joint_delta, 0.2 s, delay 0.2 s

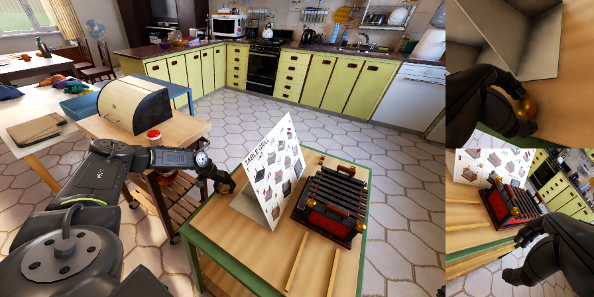R joints 113 86 -126 130 72 -37 16, 432 -258 214, 9 6 -99, 81 57 11, 40, tips 12 13 104, 20 66 105, 6 66 105, -9 34 55, -18 32 50. L joints 65 62 -97 77 126 -31 -64, 525 337 31, 2 -3 -100, -64 76 -3, 40, tips 13 -13 104, 19 -65 105, 5 -66 105, -9 -34 55, -18 -33 50. Torso joints 734. Base. Head 36 38. Camera 123 51 656, 63 46 -62, 59 -81 0

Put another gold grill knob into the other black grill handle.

R500500500500500500500501t500500500i500500500m500501500r500500499l500500500 L501500499500499500501490t500495500i500505500m500505500r500500500l501500500 B500500500 E499500
